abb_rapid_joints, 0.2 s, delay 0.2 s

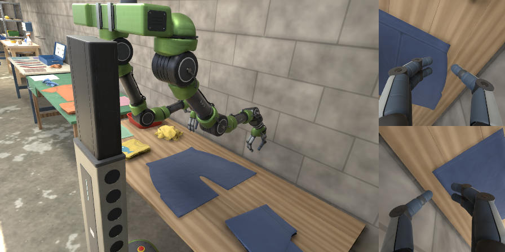R joints -6 38 53 -23 -58 -143, 748 -190 179, 0 0 -100, -91 42 0, 35, tips 0 -27 145, 12 26 147, -12 26 147. L joints -2 16 88 -15 -67 -157, 629 232 179, 0 0 -100, 94 34 0, 36, tips 0 27 146, 12 -26 146, -12 -26 146. Torso joints 765. Base. Camera -430 -879 850, 62 68 -39, 76 -65 7
T_ROB_R: MoveAbsJ [-5.8,38.0,53.2,-23.0,-57.6,-142.7], vmax, fine, tool0;
T_ROB_R: g_MoveTo 35.4;
T_ROB_R: Set_thumb [0.0,-26.7,145.2];
T_ROB_R: Set_index [11.5,25.8,146.7];
T_ROB_R: Set_middle [-11.5,25.8,146.7];
T_ROB_L: MoveAbsJ [-1.6,15.9,88.3,-15.1,-66.9,-157.0], vmax, fine, tool0;
T_ROB_L: g_MoveTo 35.7;
T_ROB_L: Set_thumb [0.0,26.9,145.8];
T_ROB_L: Set_index [11.5,-25.9,146.4];
T_ROB_L: Set_middle [-11.5,-25.9,146.4];
Set_torso [764.9];
Set_base [0.0,0.0,0.0];

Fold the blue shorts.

T_ROB_R: MoveAbsJ [-5.8,38.2,52.3,-23.1,-56.9,-142.4], vmax, fine, tool0;
T_ROB_R: g_MoveTo 35.7;
T_ROB_R: Set_thumb [0.0,-27.0,145.3];
T_ROB_R: Set_index [11.5,26.2,146.8];
T_ROB_R: Set_middle [-11.5,26.2,146.8];
T_ROB_L: MoveAbsJ [-1.7,15.8,87.8,-15.2,-66.4,-156.8], vmax, fine, tool0;
T_ROB_L: g_MoveTo 36.1;
T_ROB_L: Set_thumb [0.0,27.1,145.8];
T_ROB_L: Set_index [11.5,-26.3,146.5];
T_ROB_L: Set_middle [-11.5,-26.3,146.5];
Set_torso [753.4];
